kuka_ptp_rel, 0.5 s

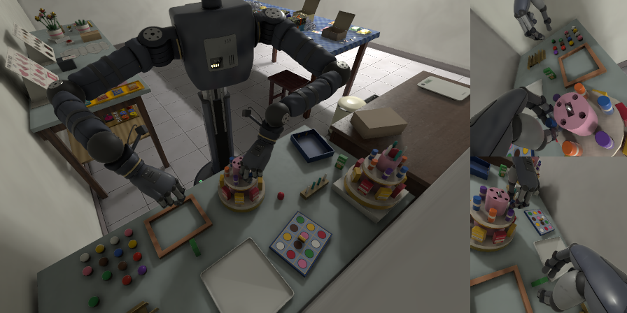R joints 68 68 -71 96 100 -57 -32, 540 -313 211, 0 0 -100, 61 79 0, 24, tips 15 27 125, 24 67 125, 6 66 125, -10 40 66, -22 39 59. L joints 71 24 -85 97 64 -52 16, 511 -51 157, -1 -2 -100, -50 87 -1, 11, tips 15 -35 125, 24 -62 125, 6 -59 125, -10 -42 56, -22 -41 51. Torso joints 760. Base. Camera 936 -235 740, -66 21 -73, 35 94 -5

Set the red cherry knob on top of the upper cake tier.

R: PTP_REL {A1 -2.66, A2 1.49, A3 0.85, A4 -4.19, A5 3.56, A6 0.31, A7 -7.34}
R: GRIP(24.3)
L: PTP_REL {A1 0.69, A2 0.02, A3 0.47, A4 0.50, A5 0.55, A6 -0.83, A7 0.25}
L: GRIP(24.3)
L: SET_thumb({thumb_x -0.2, thumb_y 7.5, thumb_z 0.0})
L: SET_index({index_x 0.2, index_y -4.0, index_z -0.1})
L: SET_middle({middle_x 0.0, middle_y -7.2, middle_z -0.1})
L: SET_ring({ring_x 0.5, ring_y 0.6, ring_z 3.6})
L: SET_little({little_x -0.4, little_y 1.0, little_z 3.0})
